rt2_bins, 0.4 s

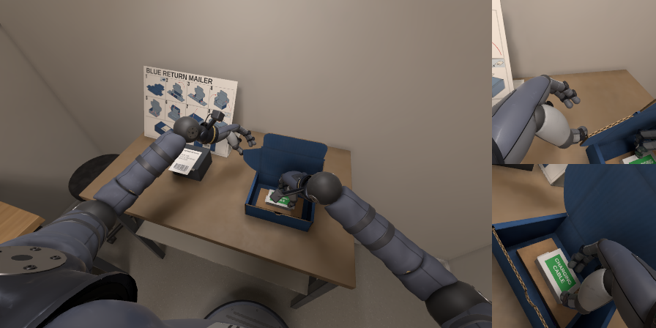R 493 -2 57, 0 0 -100, 87 50 0, 40, tips 15 19 124, 24 73 125, 6 75 125, -10 40 66, -21 39 60. L 592 158 139, 1 -71 -71, -100 0 0, 39, tips 15 -20 124, 24 -75 126, 6 -75 125, -10 -40 66, -21 -39 60. Base. Head 17 49. Camera 124 23 614, 63 20 -75, 30 -96 0

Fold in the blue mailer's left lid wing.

0 128 128 128 128 128 128 149 128 128 128 128 129 128 128 128 128 128 128 128 128 128 128 95 107 128 128 128 128 144 128 133 129 128 129 128 128 128 128 128 128 129 128 128 127 128 128 128 128 128
